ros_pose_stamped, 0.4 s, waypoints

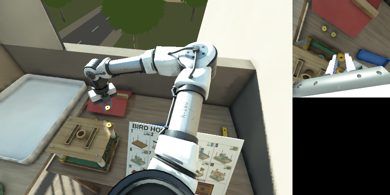R 656 236 193, 0 0 -100, 63 -78 0, 23. Base. Camera 249 7 717, 68 6 -73, 9 -100 0
pose: {position: {x: 0.6559, y: 0.2357, z: 0.1927}, orientation: {x: -0.942, y: -0.334, z: 0.001, w: 0.001}}
gripper: {position: 0.0233}
base: {forward: 0.0000, left: 0.0000, turn_left: 0.000}

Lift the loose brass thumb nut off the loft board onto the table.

pose: {position: {x: 0.6719, y: 0.2371, z: 0.0797}, orientation: {x: -0.978, y: -0.209, z: -0.002, w: 0.004}}
gripper: {position: 0.0173}
base: {forward: 0.0001, left: 0.0000, turn_left: 0.000}
